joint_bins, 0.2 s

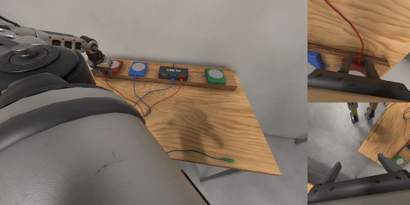R joints 151 29 -118 89 -39 99 -129, 379 -139 478, 0 0 -100, 0 100 0, 110. L joints 87 113 -115 86 -93 47 -159, 211 683 61, 20 20 -96, -70 71 0, 37. Torso joints 463. Base. Head 53 52. Camera 86 60 509, 37 49 -79, 80 -60 0

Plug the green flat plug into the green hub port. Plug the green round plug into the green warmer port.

128 128 128 128 128 128 128 255 128 128 129 128 128 129 128 86 128 128 128 128 128 128
